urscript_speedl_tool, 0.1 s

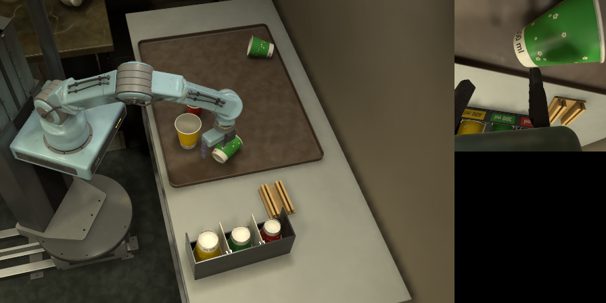R 56 1415 1028, -5 100 -7, 76 8 64, 72. Base. Camera 2335, 4 82 58, 100 -5 0

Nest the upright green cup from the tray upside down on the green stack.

speedl(in_tool([0.025, -0.020, -0.018, -0.21, 0.00, -1.59]), a=5)
rq_move(1)
set_base([0.000, 0.000, 0.00])
